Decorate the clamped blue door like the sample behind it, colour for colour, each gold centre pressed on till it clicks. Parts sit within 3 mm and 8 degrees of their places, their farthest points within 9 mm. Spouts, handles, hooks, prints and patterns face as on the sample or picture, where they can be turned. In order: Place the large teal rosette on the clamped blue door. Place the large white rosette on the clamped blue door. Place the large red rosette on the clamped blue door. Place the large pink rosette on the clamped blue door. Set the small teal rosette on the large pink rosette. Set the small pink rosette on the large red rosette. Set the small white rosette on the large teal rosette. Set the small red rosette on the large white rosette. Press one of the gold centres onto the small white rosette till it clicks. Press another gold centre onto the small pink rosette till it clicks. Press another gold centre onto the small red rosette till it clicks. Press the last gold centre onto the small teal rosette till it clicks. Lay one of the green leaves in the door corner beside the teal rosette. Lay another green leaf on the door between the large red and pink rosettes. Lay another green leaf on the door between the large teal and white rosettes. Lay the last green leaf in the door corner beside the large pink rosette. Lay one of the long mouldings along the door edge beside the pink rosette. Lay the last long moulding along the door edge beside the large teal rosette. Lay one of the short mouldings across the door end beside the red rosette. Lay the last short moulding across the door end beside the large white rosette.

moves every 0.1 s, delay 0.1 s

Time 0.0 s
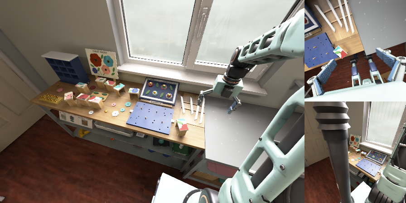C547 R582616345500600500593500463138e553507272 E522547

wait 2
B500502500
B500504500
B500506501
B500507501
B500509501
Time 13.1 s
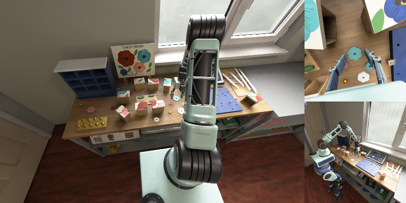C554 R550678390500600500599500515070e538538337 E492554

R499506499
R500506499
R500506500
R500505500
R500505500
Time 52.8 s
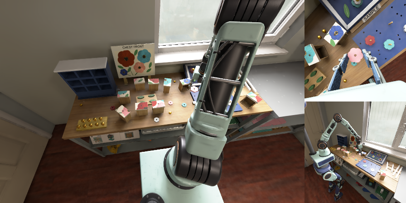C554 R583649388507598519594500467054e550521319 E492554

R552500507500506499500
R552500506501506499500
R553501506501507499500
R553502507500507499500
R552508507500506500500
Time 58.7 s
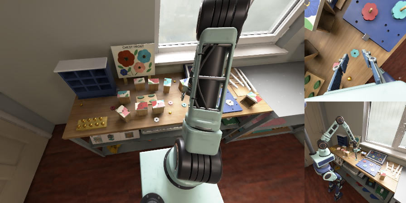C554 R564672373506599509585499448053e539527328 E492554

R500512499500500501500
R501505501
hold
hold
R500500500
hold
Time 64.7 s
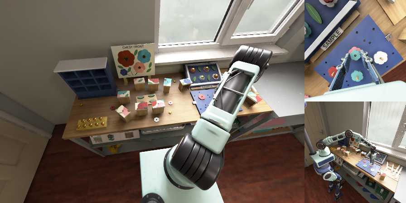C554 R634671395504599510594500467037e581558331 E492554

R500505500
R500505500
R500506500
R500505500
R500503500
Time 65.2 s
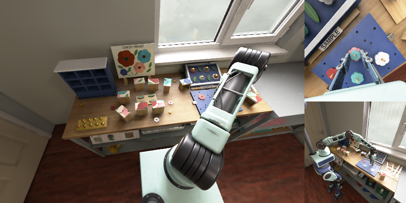C554 R634674395504599510594500467037e581559332 E492554

hold
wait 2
R500501500500500500510
R500500500500500500508
hold
R500500500
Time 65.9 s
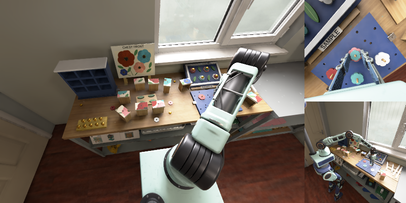C554 R634674395504599510594500467046e581559332 E492554

R500499500
R499490500
R496480499
R481476496499500500500
R465479494e475467499
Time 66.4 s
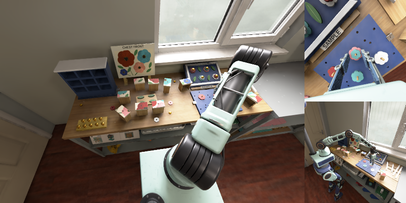C554 R632668395504599510594500467046e578553331 E492554

R455487493499501501500
R451496492498501501500
R449500491
R448501491498500501503
R449501491498501501500
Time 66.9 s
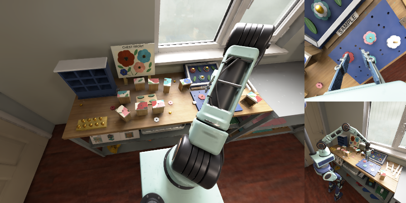C554 R607663390503600508594499466046e562537330 E492554

R449501492498501501504
R448501492498500502500
R449501491498500502500
R450501491498501501500
R449501491498501501500
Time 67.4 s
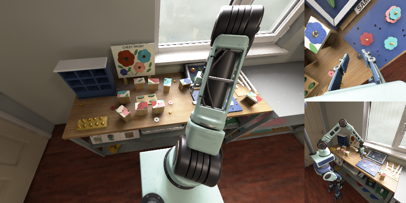C554 R576664385502600504593500465050e547529329 E492554

R449501491498500501500
R449501491498500501503
R449502492498501501500
R450504492498501501500
R455513492498500501500
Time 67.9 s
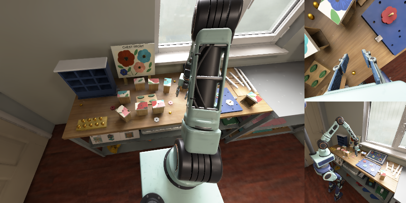C554 R551665380501600502593500463053e532525327 E492554

R463522494
R479524497499500501500
R493519499
R500512500
hold
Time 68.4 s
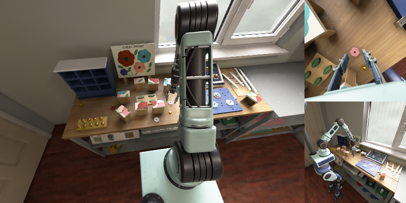C554 R537675378500600499593499463053e527531332 E492554

R500501500
hold
hold
hold
R500505501
R499509502
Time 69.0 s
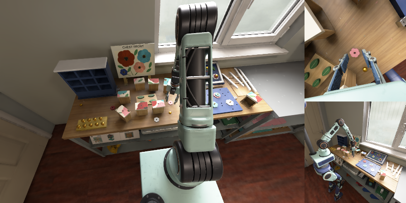C554 R538676378500600500593500463053e528532333 E492554

R499510502
R500508500
R501505500
hold
R500501500
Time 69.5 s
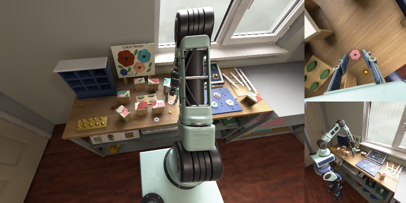C554 R537680379500600500593500463053e528534335 E492554

R500500500500501500479
R500500500
hold
hold
hold
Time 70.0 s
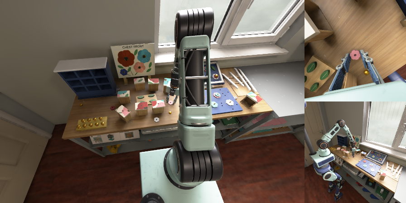C554 R537680379500600500593500463037e528534335 E492554

hold
R500500500500499500492
hold
R500500500500500500500
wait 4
R501489500
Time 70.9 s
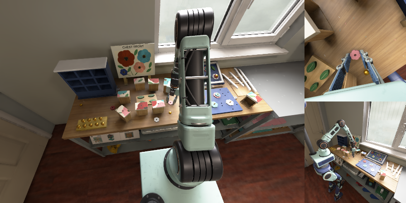C554 R537680379500600500593500463037e528534335 E492554

R505478501
R519472503500502500500
R535473506500503500500
R546478508500503500500
R550484509500503500500
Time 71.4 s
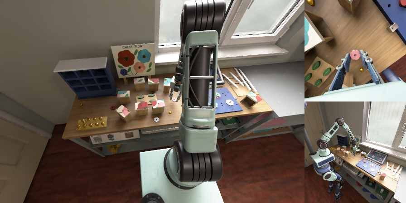C554 R548668381500600500592500461037e534528329 E492554

R551488509499504500500
R552489509499504500500
R551489509500504500500
R551488510501503499500
R551489509501503499500
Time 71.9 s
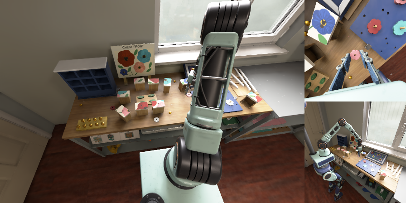C554 R576661386499600499589500454037e548531330 E492554

R551492509500504500500
R548503509500504500500
R540514508
R522520504501501499500
R507519501501501499500
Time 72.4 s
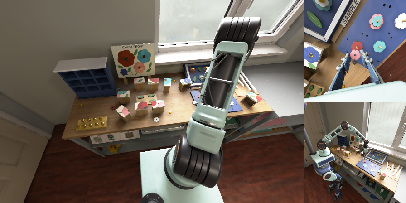C554 R601662390499600499586500449037e561541333 E492554

R500513500
R499506500
hold
hold
R500500501
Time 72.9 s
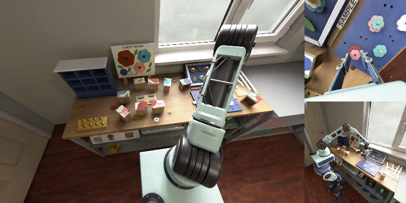C554 R602667390500600500586500449037e561543334 E492554

hold
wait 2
R500501500
R500503500
R500505500
R500505500
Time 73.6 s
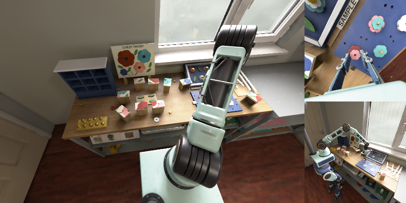C554 R602668391500600500586500449037e561544335 E492554

R500506500
R500506500
R500506500
R500505500
R500505500
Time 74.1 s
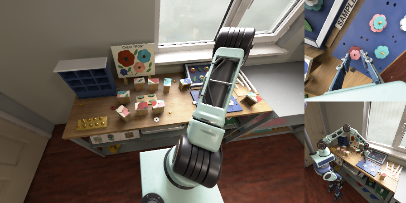C554 R602671391500600500586500449037e562545336 E492554

R500505500
R500506500
R500506500
hold
hold
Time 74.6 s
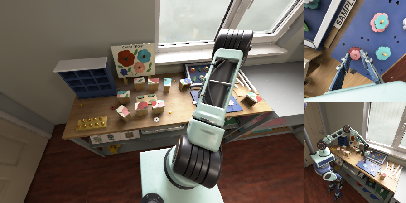C554 R602673391500600500586500449037e562547337 E492554

hold
R500501500500500500510
R500500500500500500508
hold
hold
R499498500
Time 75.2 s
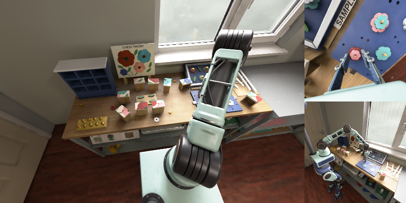C554 R602673391500600500586500449045e562547336 E492554

R499489499
R496479497
R483473491500498500500
R469473484500495500500
R459479479500493500500
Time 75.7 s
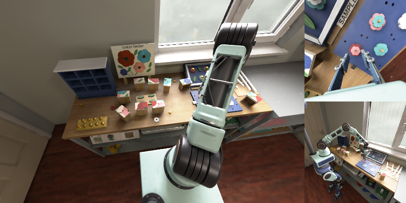C554 R596664388500600500587500451045e557536331 E492554

R455486476499493500503
R454490476499493500500
R453491476499492500500
R453491476499492501500
R452491475499493501500
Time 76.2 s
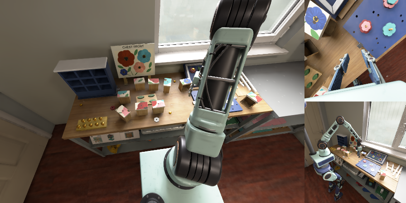C554 R572657375501600500593499464048e543520321 E492554

R453491475499493500500
R453491476499493500500
R454491476499493501503
R453491475500493501500
R453491475500492501500
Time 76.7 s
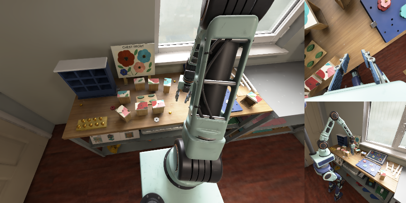C554 R546652361501600500597499477051e532510308 E492554

R453491475499492500500
R453491475499493500500
R453492476499493501500
R454496476499493501500
R457504477499493501500
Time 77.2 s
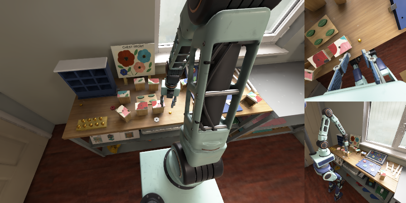C554 R520647347501600500600499491051e523505296 E492554

R470524484500495501500
R485542493
R495551498
R499549500
R500538500500500500500
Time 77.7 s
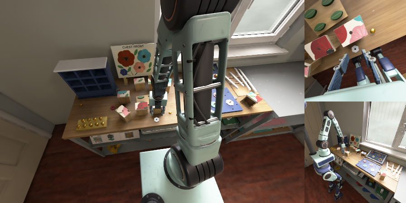C554 R509665341500600500600500497051e515515313 E492554

R501525500
R501513500
R500505500
R500501500
hold
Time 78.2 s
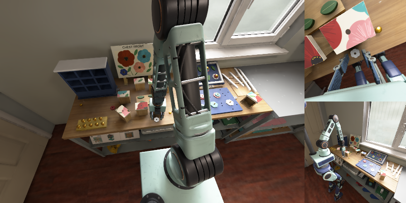C554 R509675341500600500600499497051e513520319 E492554

hold
R500505500
R499509500
R499510500
R500508499
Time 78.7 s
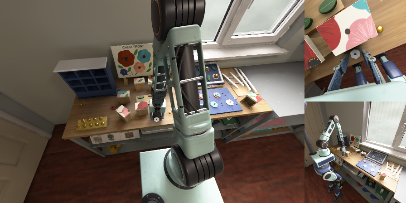C554 R509679341501600500600499497051e512523322 E492554

R500505500
hold
R500501500
R500501500500499500480
R500500500
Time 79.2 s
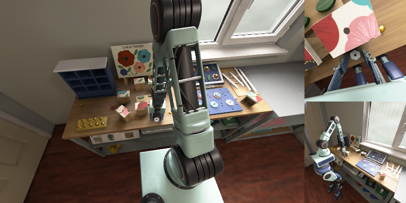C554 R509680341500600500600500497051e512524323 E492554

hold
hold
hold
hold
R500500500500500500491
hold
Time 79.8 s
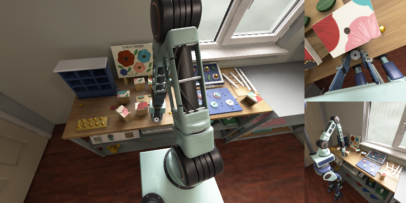C554 R509680341500600500600500498037e512524323 E492554

hold
R501490500
R504480500500501500500
R518474499500502500500
R533475499500503500500
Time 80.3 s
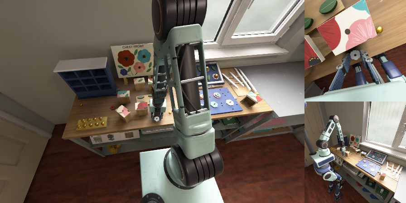C554 R510674341500600500600500497037e516518317 E492554

R544482500500503501500
R549489500499504500500
R551492502499504499500
R551493505500504499500
R550494507500504499500
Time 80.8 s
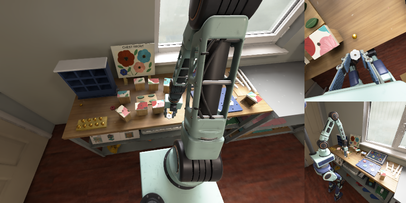C554 R535666341500600500600500490037e535513312 E492554

R551494508500504499500
R550493509500503499500
R549493511500503500500
R549494514500504500500
R549494515500504499500
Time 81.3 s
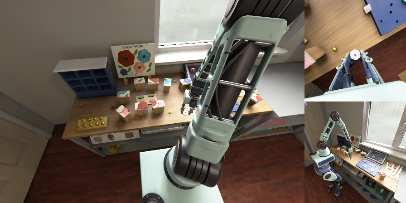C554 R563662347499600500599501483037e550514310 E492554

R548494516500503499500
R547494517500503499500
R547494519501503499500
R547494520501503499500
R546495521500503500500
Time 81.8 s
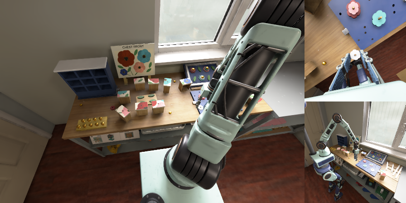C554 R592658358500600500597500476037e562520312 E492554

R545495523500503500500
R545496523501503499500
R544499523501503499500
R538510520500503499500
R531520516500502499500
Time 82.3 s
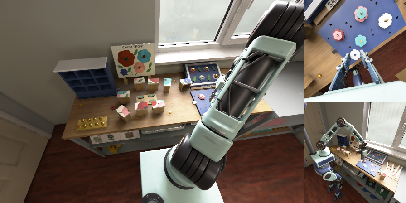C554 R614657369499600499596500471037e573532319 E492554

R518523509501501499500
R506520503
R499512500
R499505500
hold
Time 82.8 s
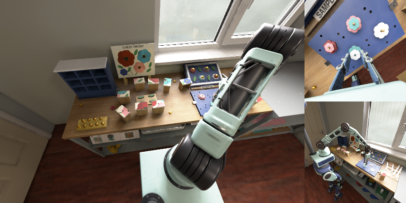C554 R621667372500600500595500470037e577539322 E492554

hold
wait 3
R499501499
R499503499
R500505499
R500506499
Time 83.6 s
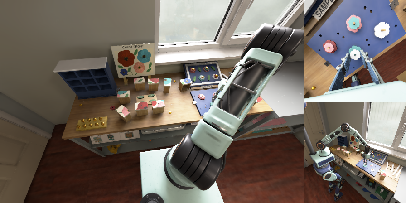C554 R620668372500600500595500470037e578540323 E492554

R500505500
R500505500
R500506500
R500506500
R500505500
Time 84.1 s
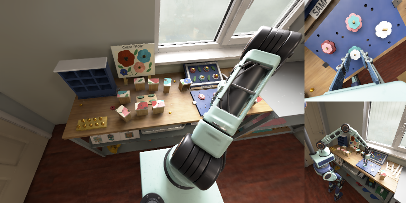C554 R620671372500600500595500470037e578542323 E492554

R500505500
R500506500
R500506500
hold
hold
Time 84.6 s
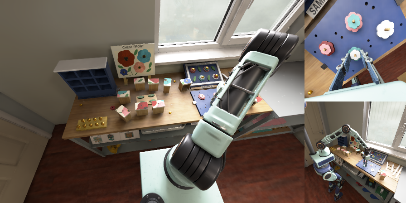C554 R621673372500600500595500470037e579543324 E492554

hold
R500501500500500500510
R500501500500500500508
hold
hold
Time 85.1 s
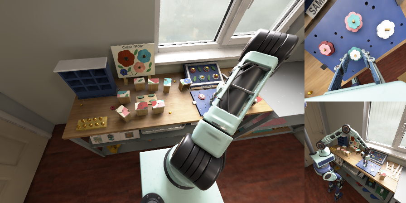C554 R621674372500600500595500470046e579543324 E492554

R500498500
R499488500
R497477499
R489466499
R478460500
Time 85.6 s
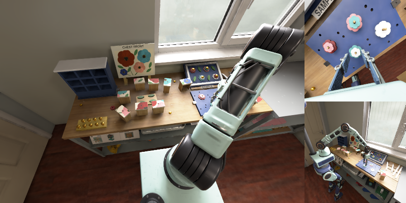C554 R618664372500600500595500470046e575536321 E492554

R464464500
R455473499
R450482499499499501500
R447488499
R446492498500499501500
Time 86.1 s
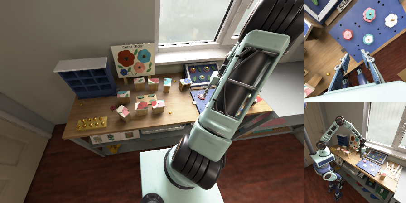C554 R594651371500600500596500471046e560521316 E492554

R446495498
R446497499
R446499500499499500503
R446499499
R446499498500499501500
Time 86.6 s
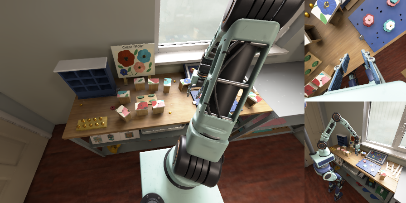C554 R564649370501600500596499472048e545515313 E492554

R446498498500499501500
R445498499
R445498500500499500500
R445499498
R446498498500499501500
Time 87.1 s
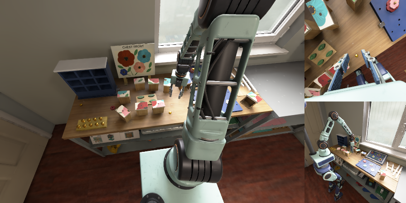C554 R534648369501600500596499474049e531512311 E492554

R445498499
R446499499500499501500
R446499499
R446498499500499501500
R446498498500499500503
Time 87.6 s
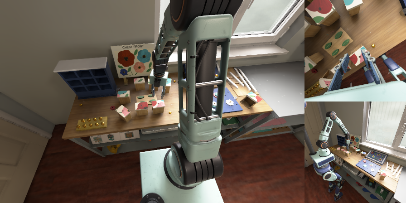C554 R504647369500600500597500475049e519513310 E492554

R446499498500499500500
R445499499500499501500
R447498499500499501500
R446499498
R445500498500499501500
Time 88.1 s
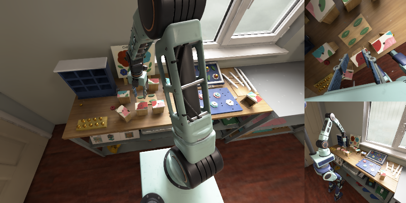C554 R474646367501600500597499477052e505517311 E492554

R446502499
R447505499500499500500
R447508499
R448512499500499501500
R450516499
